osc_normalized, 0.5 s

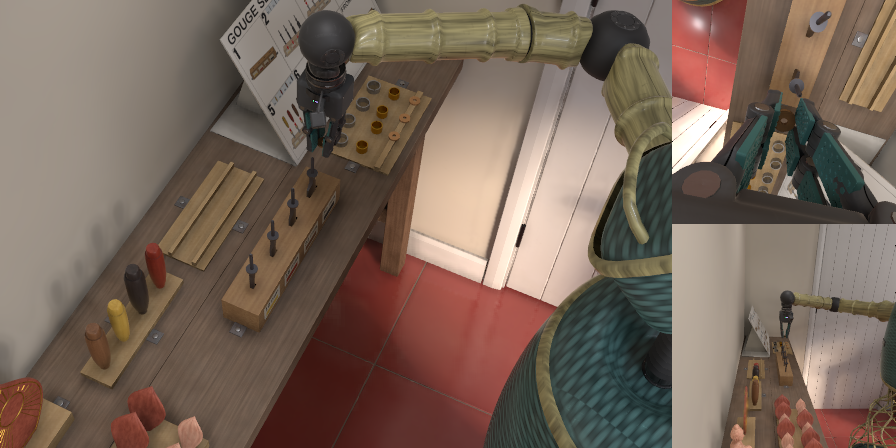R 747 -140 189, 0 0 -100, 93 38 0, 16. Base. Camera -61 630 1497, 41 -41 -81, -68 -74 3

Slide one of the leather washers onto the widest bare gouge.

[0.009, 0.128, -0.077, 0.000, 0.000, 0.000, 0.84, 0.000, 0.000, 0.000]
